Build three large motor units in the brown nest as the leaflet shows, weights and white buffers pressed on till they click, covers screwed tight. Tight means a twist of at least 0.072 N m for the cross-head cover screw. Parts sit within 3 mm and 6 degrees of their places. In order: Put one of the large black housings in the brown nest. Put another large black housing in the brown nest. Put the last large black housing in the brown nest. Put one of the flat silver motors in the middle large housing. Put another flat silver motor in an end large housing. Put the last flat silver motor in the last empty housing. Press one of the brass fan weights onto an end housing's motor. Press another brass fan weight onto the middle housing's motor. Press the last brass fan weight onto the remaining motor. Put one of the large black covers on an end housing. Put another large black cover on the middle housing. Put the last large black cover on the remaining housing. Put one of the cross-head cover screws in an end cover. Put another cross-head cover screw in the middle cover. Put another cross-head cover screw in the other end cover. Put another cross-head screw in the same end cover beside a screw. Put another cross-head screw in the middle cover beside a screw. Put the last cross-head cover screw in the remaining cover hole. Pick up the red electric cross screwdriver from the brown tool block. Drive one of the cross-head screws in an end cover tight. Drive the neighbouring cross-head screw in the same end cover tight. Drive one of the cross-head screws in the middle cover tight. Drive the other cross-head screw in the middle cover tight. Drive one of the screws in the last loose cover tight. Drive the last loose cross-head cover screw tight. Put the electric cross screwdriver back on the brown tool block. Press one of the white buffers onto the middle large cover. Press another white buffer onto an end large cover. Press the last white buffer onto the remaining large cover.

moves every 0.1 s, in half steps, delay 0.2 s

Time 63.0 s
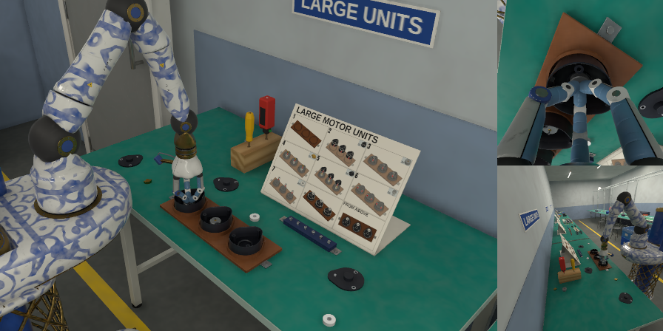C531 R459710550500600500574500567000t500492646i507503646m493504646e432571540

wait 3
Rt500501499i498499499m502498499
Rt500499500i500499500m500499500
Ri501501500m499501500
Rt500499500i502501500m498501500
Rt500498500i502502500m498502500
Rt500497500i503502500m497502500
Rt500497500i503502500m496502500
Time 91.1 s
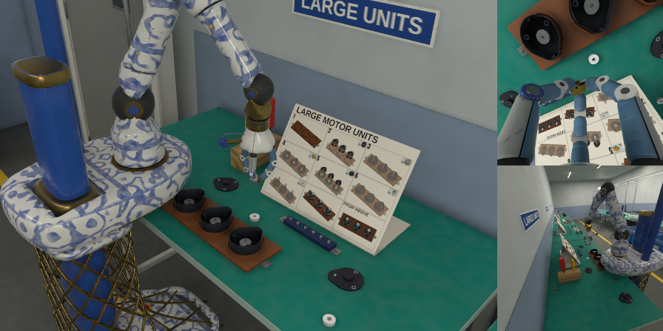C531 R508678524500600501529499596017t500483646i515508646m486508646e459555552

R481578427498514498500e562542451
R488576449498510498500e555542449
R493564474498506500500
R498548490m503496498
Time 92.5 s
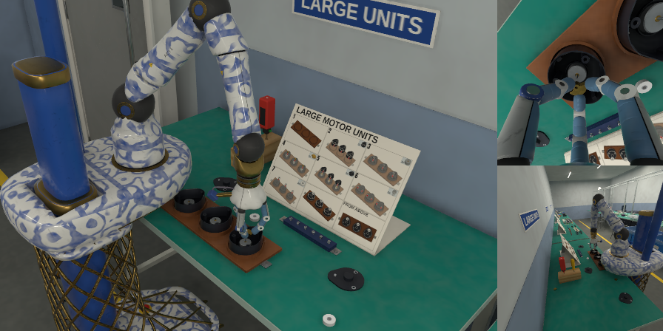C531 R502704504500600500543500590017t500483647i514508647m485508646e480570536

R496510502500492500500
R498506500
R500504500
R500506500
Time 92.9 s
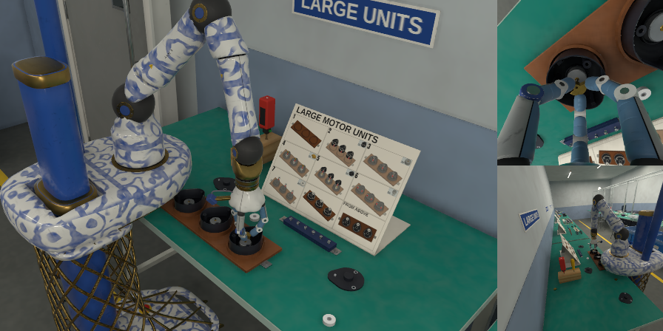C531 R501706504500600500537500593017t500483646i515508647m486508646e480571534

R500506500
R500504500
R500506500
R500510500
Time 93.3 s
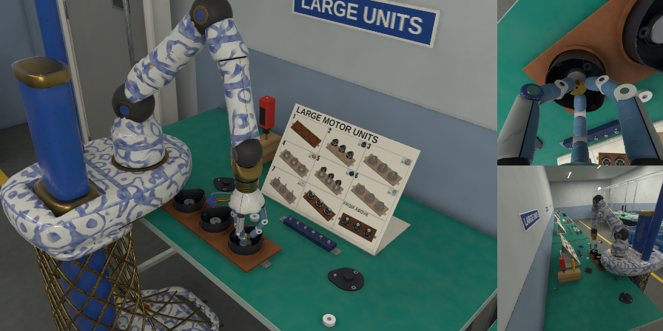C531 R501707504500600500537500593017t500483646i515508647m486508646e481571533

R500510500
R500510500i495497498m504496498
R500500500
R500498500
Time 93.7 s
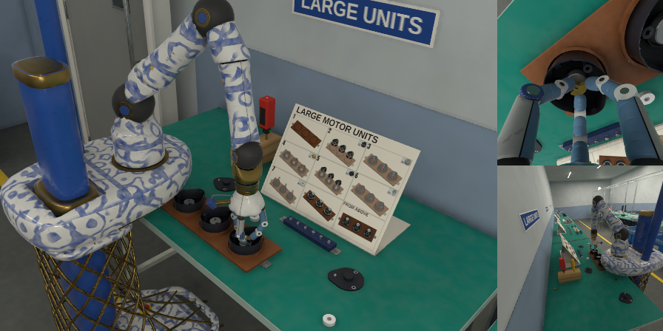C531 R501709504500600500537500593017t500483646i515508647m486508646e482573532

hold
hold
hold
hold
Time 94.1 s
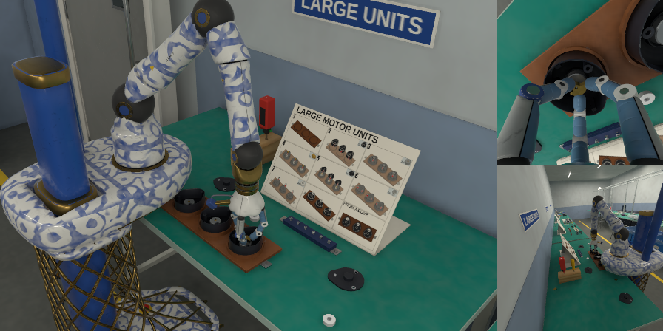C531 R501709504500600500537500593017t500483646i515508647m485508646e482573532

Ri496498498m503498498
Rt500502499i499499499m501499499
Rt500499500i501500500m499500500
Ri501500500m499500500
Rt500498500i502501500m499501500
Rt500498500i502501500m498501500
Rt500495500i505503500m496502500
Rt500496500i506503500m497502500
Ri505503500
Ri505503500m498502500
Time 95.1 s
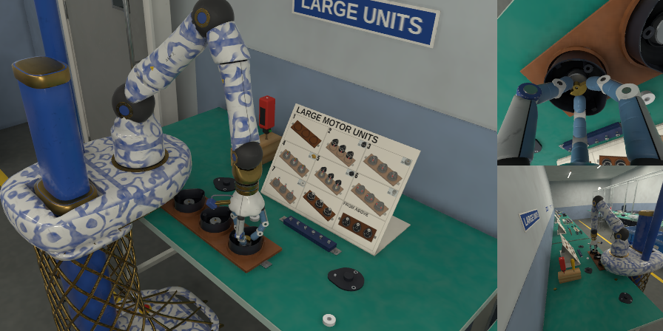C531 R501709504500600500537500593023t500480647i517509647m482510646e482573532

Rm498502501
R498490500i504503501
R496478498t500502500i503502502m499500501
R496480498t500505500i498499501m504497500
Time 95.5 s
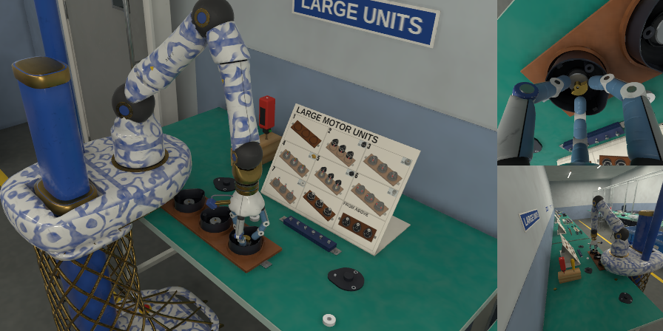C531 R501709504500600500537500593029t500477647i520511645m481512646e482572532

Rt500505500i496498500m505497500
Rt500505500i495497500m505497500
Rt500505500i495497500m505497500
Rt500505500i495497500m505497500
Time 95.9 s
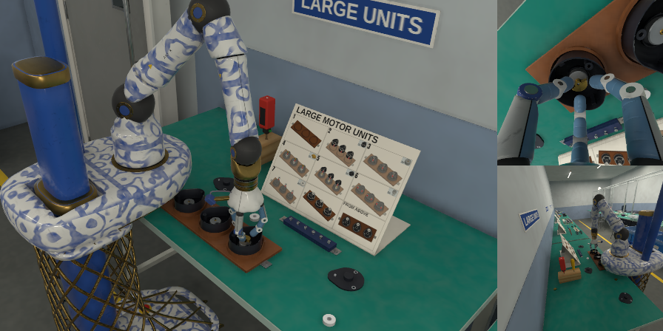C531 R501706504500600500537500593024t500482647i519511647m483510647e480570533

Rt500505500i495497500m505497500
Rt500505500i495497500m506497500
Rt500505500i495497500m506497500
Rt500505500i495497499m506497499
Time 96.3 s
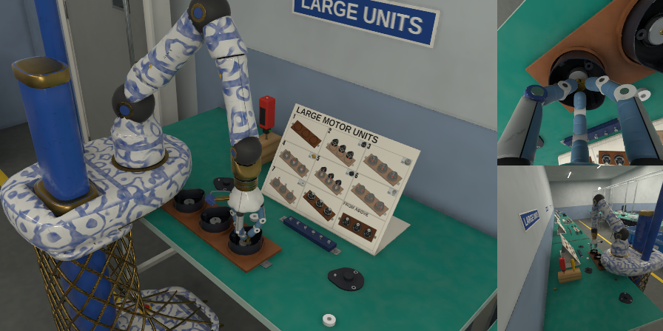C531 R501706504500600500537500593011t500488647i514508647m489506647e480570533

Rt500505500i495497499m505497499
Rt500504500i495497500
hold
R500504500
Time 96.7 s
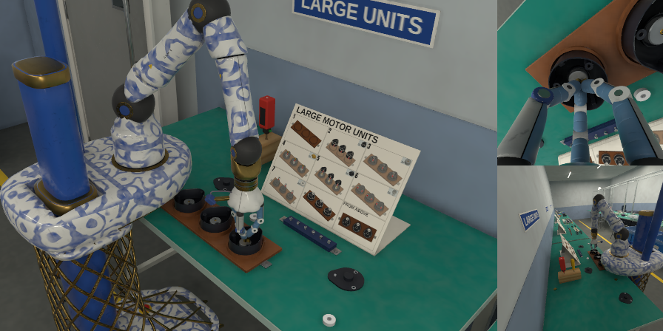C531 R501706504500600500537500593001t500493647i509505647m494504647e480570533

R500510500t500506497i494497496m507495496
R500512500i495497496
R498514500t500507497i494497496m508495496
R498516500
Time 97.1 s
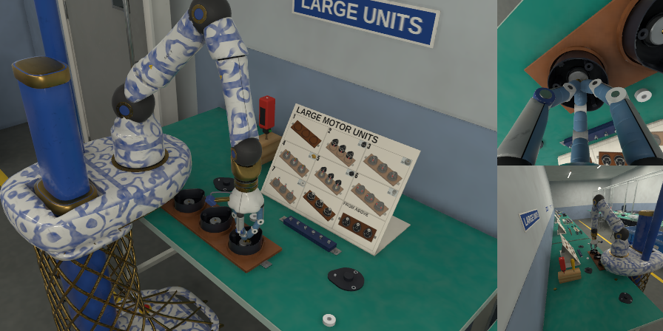C531 R501707504500600500537500593000t500493648i507504647m494504648e480571533

R498516500
hold
hold
R498496500
R498470500
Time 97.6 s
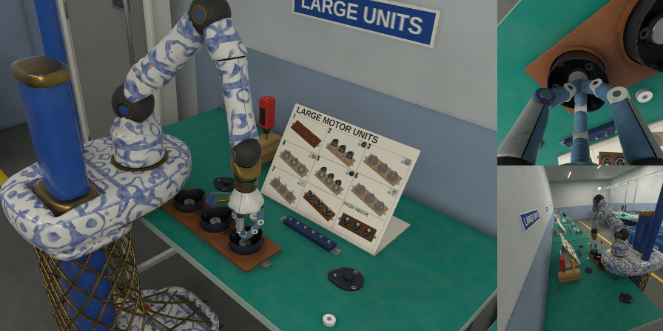C531 R501707504500600500537500593000t500493648i507504647m495504647e481571532

R500432504500494500500t500500498i499499498m502498497
R499402518500488500500t500489499i508504500m492503499
R500400548500486500500t500483499i513507500m485507499
R500412578500484502500t500484500i513508501m485508500
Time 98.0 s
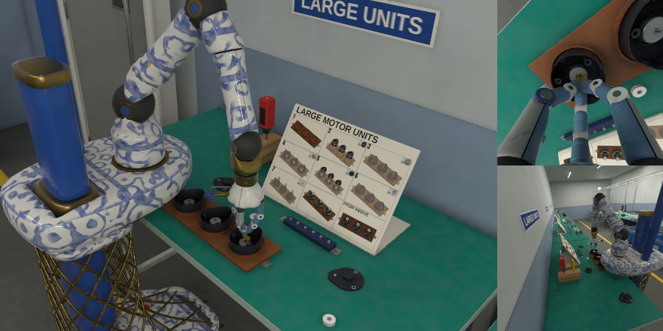C531 R501700504500600500535500594000t500494648i508505647m494505648e476567536

R501428602500482502500
R503440612502484502500
R502448618502484502500
R500452618502484502500
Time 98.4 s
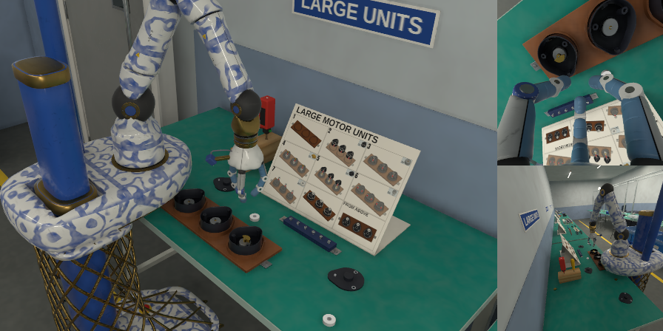C531 R501683516501600499526500597028t500477647i519511647m481511647e459555549

R500452618500484502500
R502452618502484500500
R504454620502484500500
R504456622502484502500
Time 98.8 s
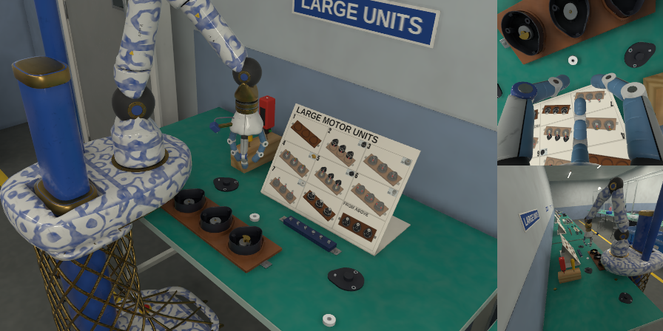C531 R502670544500600499513501599034t500475647i522513647m478513647e444551553

R506458622502484502500
R508462623502482500500
R510466625502482500500
R512468625502484500500
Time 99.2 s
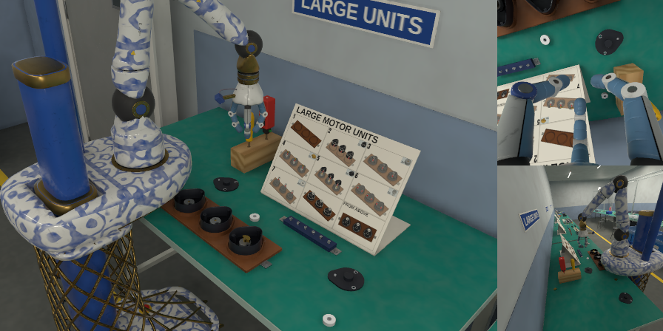C531 R503661570500600499501501600034t500475647i522513647m478513647e439550556

R516472627502484500500
R518478627502484500500
R520484627502484500500
R524486627504484500500
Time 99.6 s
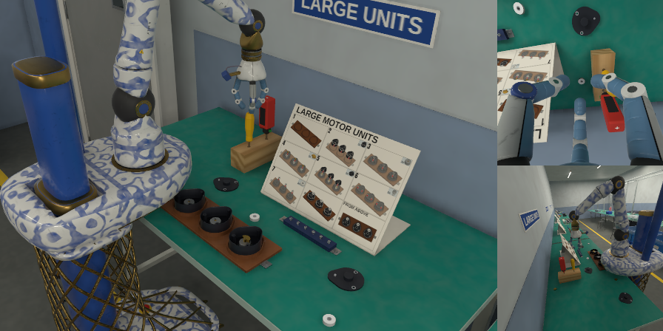C531 R506654597500600499489501599034t500475647i522513647m478513647e443552563

R526492625504484500500e541534572
R528498625502484500500
R530500626502484500500
R532506624502484498500
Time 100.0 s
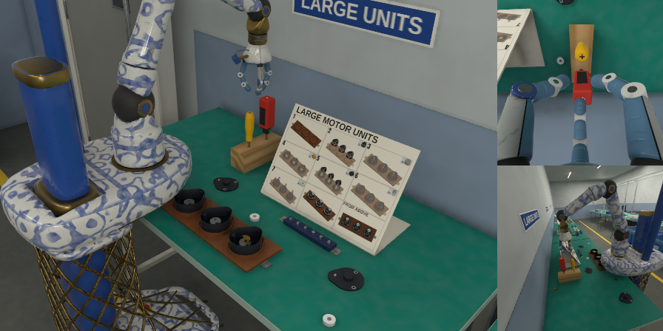C531 R511651620500600499479501598034t500475647i522513647m478513647e452558577

R530526618502484498500
R527548609502486498500
R524576583504490498500
R517600553504492498500
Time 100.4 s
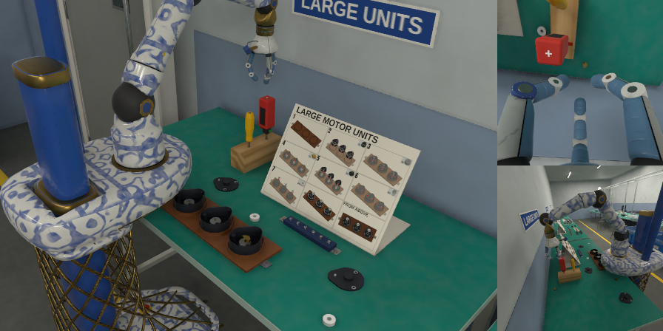C531 R518653650499600499466501594034t500475647i522513647m478513647e463571594

R511612527
R508616510
R506618500
R504618494
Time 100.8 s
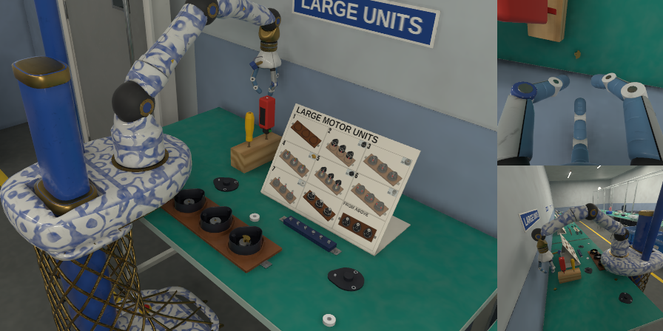C531 R522672663500600499460501592034t500475647i522513647m478513647e470586605

R502612494
R502600496
R502578498
R500554498e505532516
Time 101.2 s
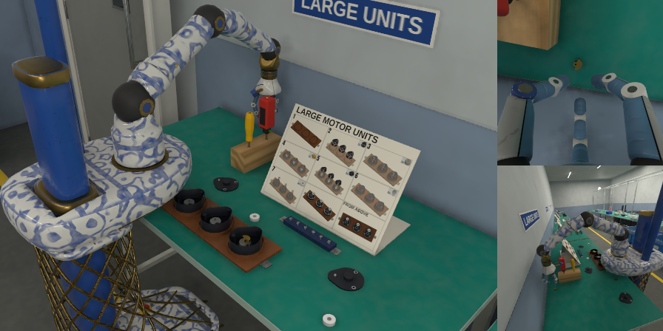C531 R523697662500600500460500592034t500475647i522513647m478513647e474596609

R500528500
hold
R500500500500500500500
hold
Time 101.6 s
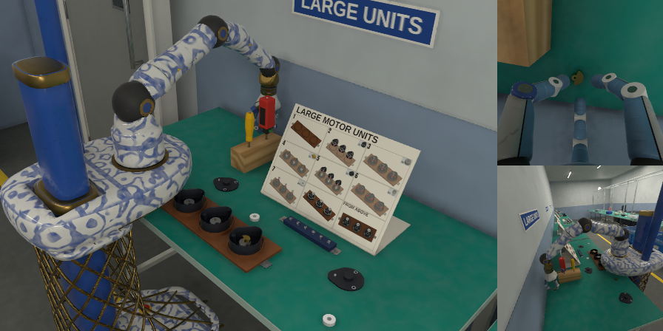C531 R523710662500600500460500592034t500475647i522513647m478513647e476603612

hold
hold
R502504498500498500500
R502508496
R502510496500498500500
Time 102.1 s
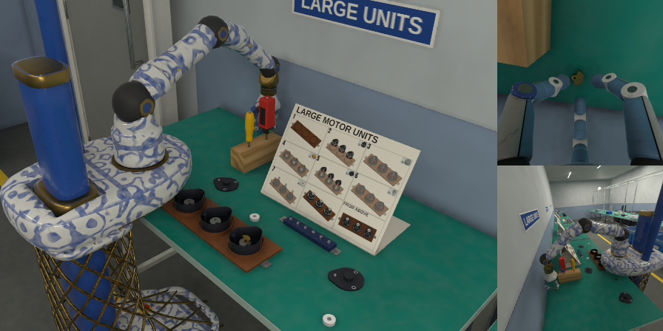C531 R523710662500600500460500592034t500475647i522513647m478513647e476604612

R502510498500496500500
R502512498
R502512496500498500500
R500510498500498500500
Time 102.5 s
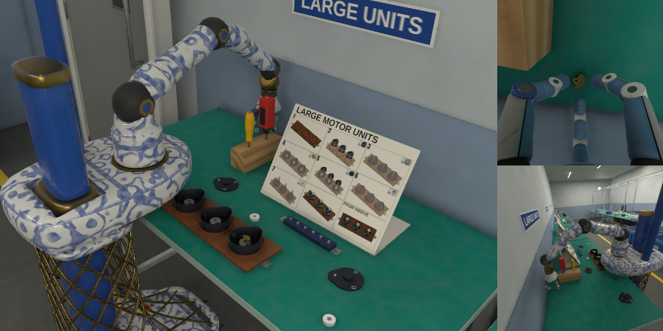C531 R523712662500600500458500591034t500475647i522513647m478513647e477605612

R500510498
R500510500
R500510500
R500512500
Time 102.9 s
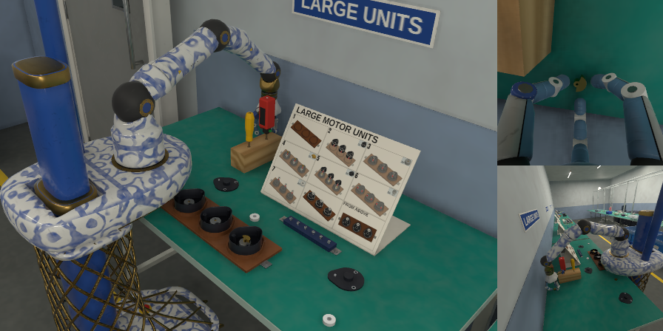C531 R523715661500600500457500590034t500475647i522513647m478513647e477606612

R500512500
R500512500
R500500500
hold
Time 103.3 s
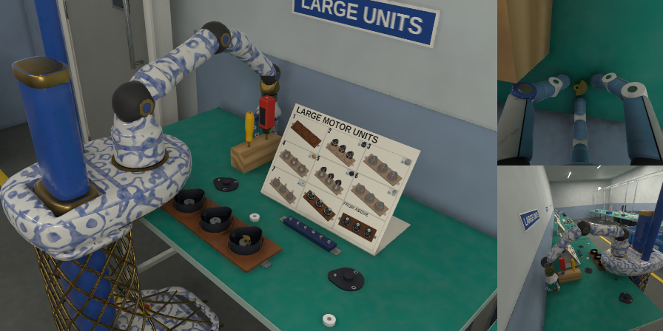C531 R523717661500600500457500590034t500475647i522513647m478512646e478608613

hold
hold
hold
Ri500500499
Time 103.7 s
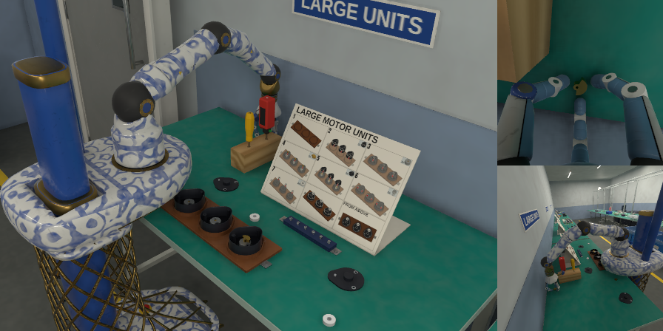C531 R523717661500600500457500590034t500475647i522513647m478513647e478608613

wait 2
Rt500505500i497498500m504498500
hold
R500500498t500505500m504498500
Rt500505500i497498500m504497500
Rt500505500i497498500m504497500
Rt500505500i497498500m504497500
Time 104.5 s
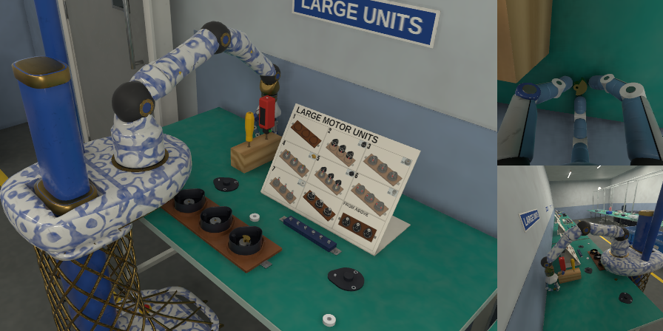C531 R523717661500600500457500590026t500480647i519511646m481511647e478608613

Rt500505500i496498500m504498500
Rt500500499i499499501m500500499
Rt500504498i496498498m505497497
Ri495497497m506496497
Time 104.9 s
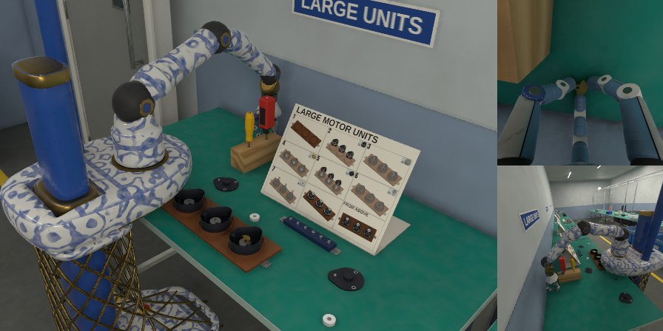C531 R524717661500600500457500590019t500484647i516510647m484509647e478608613

Rt500505498
Rm505497498
Ri496498498
hold
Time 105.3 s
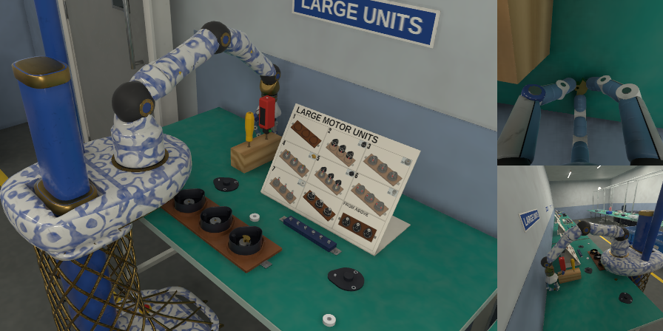C531 R523717661500600500457500590018t500485647i516509646m485509646e478608613

hold
R500482500500502500500
R500460500500506500500
R498432500500514500500
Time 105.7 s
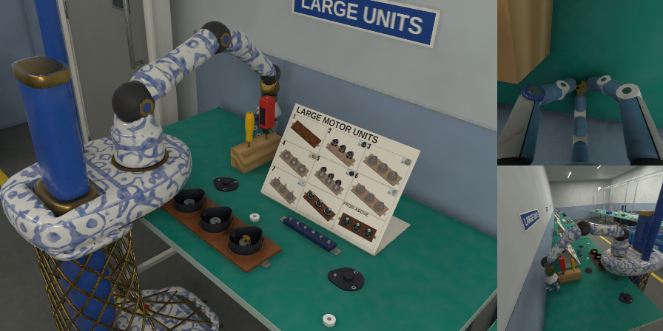C531 R523717661500600500457500590018t500485647i516509646m485509646e478608613

R498408498500520500500
R498392496500526500500
R498384496500528500500
R494382492500530502500
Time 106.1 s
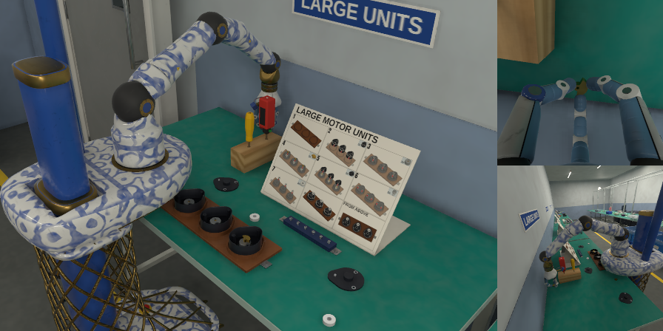C531 R523703661500600500466500594018t500485647i516509646m485509646e475599610

R493382488498532502500
R489382481498534500500
R485386475498534500500
R478394461500536502500
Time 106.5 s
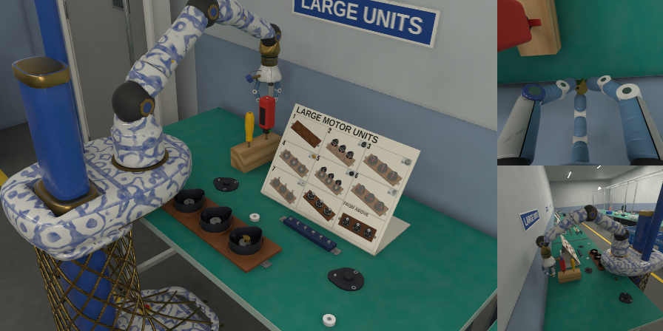C531 R522678659500600500488500599018t500485647i516509646m485509646e469585605

R471406445500538502500
R460436424498536502500
R450466408498532502500
R448492405498530502500
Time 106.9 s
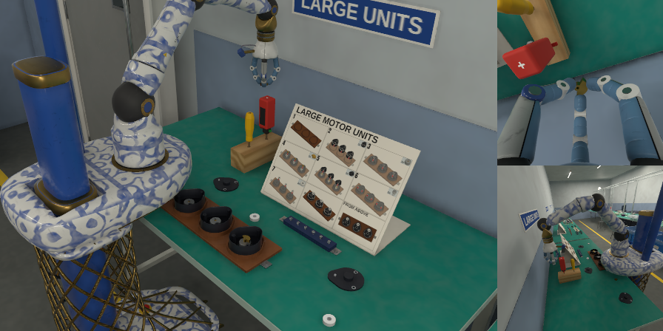C531 R518655651500600501515499599018t500485647i516509646m485509646e461571596

R452506414498526502500i496497498m504496498
R467518440498520502500
R482524467498514500500
R493518488498508500500
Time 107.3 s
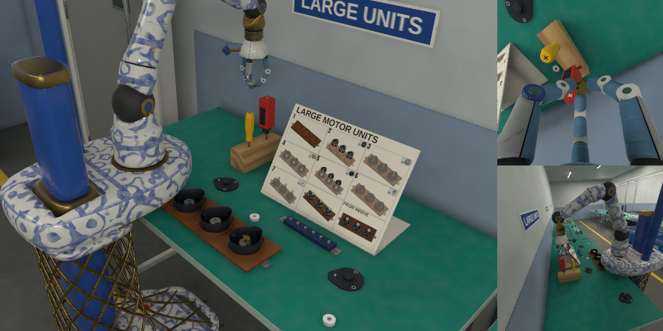C531 R507652632500600501536499593018t500485647i516509646m485509646e450559582

hold
hold
hold
B499499500
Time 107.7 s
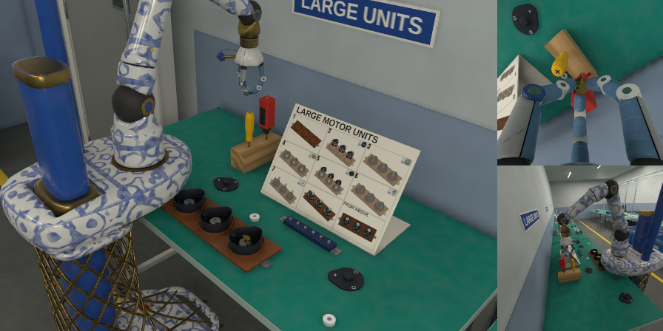C531 R504655628500600501543499591018t500485647i516509646m485509646e448557580

B495496500
B489491500
B482486500
B477481500
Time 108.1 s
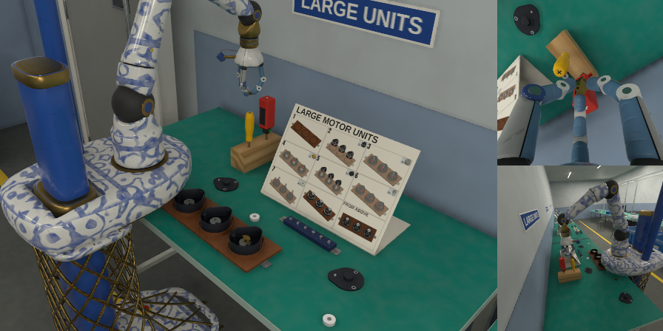C531 R504655626500600500542500591018t500485647i516509646m485509646e448557579

B472477499
B468474499
B464471500
B461468500
